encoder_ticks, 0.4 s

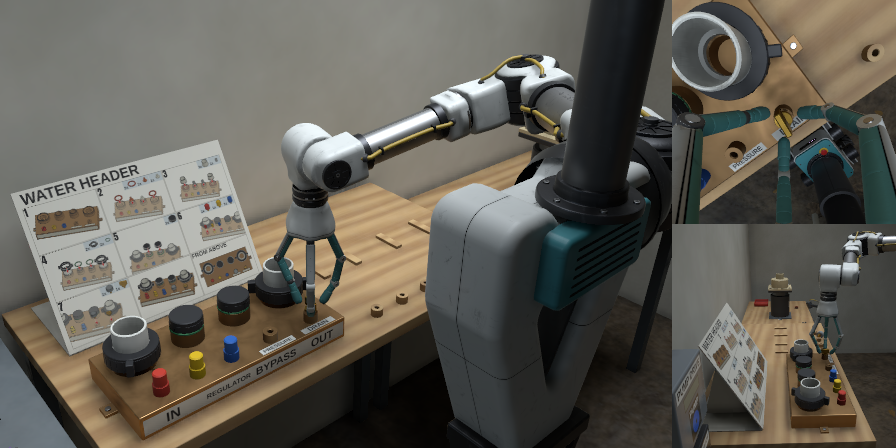R joints 89 41 -104 115 81 -77 -126, 520 -130 84, 0 0 -100, -93 -36 0, 37, tips 0 -25 199, 21 12 200, -22 13 200. Torso joints 413. Base. Camera -284 510 787, 67 -58 -47, -65 -76 1
3057,2519,861,3360,2974,1173,614,37,0,-25,199,21,12,200,-22,13,200,413,0,0,2048

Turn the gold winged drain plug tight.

3057,2519,861,3360,2974,1173,615,22,0,-18,199,14,8,200,-14,8,200,413,0,0,2048
